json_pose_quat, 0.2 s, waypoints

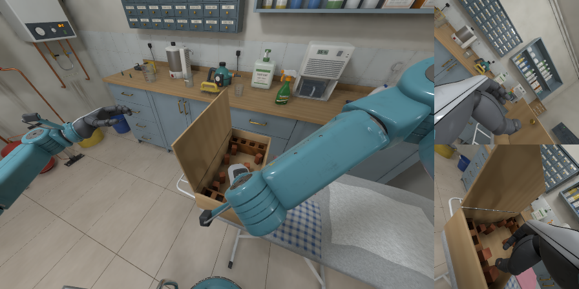R 366 -34 1005, 11 -15 -98, 98 17 8, 12, tips 15 28 124, 15 66 125, 6 44 72. L 509 356 1147, -3 -99 13, -100 3 0, 47, tips 15 -16 124, 21 -78 126, 4 -78 125. Base. Head 6 43. Camera 141 8 1397, 73 7 -68, 10 -99 0
{"right": {"position": [0.366, -0.034, 1.005], "rotation": [0.092, 0.643, 0.760, -0.024], "gripper": 0.012, "thumb": [0.015, 0.028, 0.124], "index": [0.015, 0.066, 0.125], "middle": [0.006, 0.044, 0.072]}, "left": {"position": [0.509, 0.356, 1.147], "rotation": [0.538, 0.460, -0.473, 0.525], "gripper": 0.047, "thumb": [0.015, -0.016, 0.124], "index": [0.021, -0.078, 0.126], "middle": [0.004, -0.078, 0.125]}, "base": [0.000, 0.000, 0.000], "head": [0.101, 0.752]}

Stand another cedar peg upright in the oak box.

{"right": {"position": [0.372, -0.027, 1.004], "rotation": [0.106, 0.585, 0.804, -0.010], "gripper": 0.013, "middle": [0.006, 0.044, 0.073]}, "left": {"position": [0.509, 0.356, 1.148], "thumb": [0.016, -0.016, 0.124], "index": [0.021, -0.078, 0.125], "middle": [0.004, -0.077, 0.125]}}
